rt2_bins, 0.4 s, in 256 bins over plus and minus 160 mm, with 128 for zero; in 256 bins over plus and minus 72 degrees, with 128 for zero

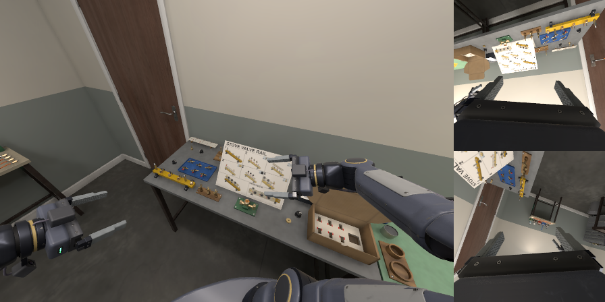R 352 -239 417, 54 72 -43, -84 41 -37, 110. L 342 241 413, 58 -65 -49, 80 58 18, 110. Base. Head -13 39. Camera 50 -22 798, 76 -17 -62, -22 -97 0

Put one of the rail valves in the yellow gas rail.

0 130 130 127 128 128 128 0 130 130 127 128 128 128 0 200 169 118 128 128
